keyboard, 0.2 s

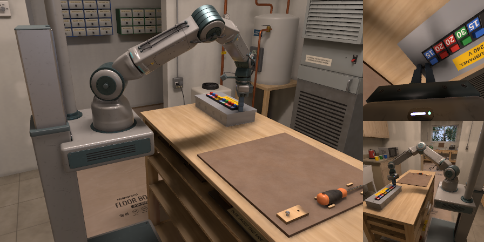R 275 443 1243, 0 100 0, 10 0 99, 9. Base. Camera 521, 0 38 93, 100 0 0

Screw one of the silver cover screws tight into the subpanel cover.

> e25 x9
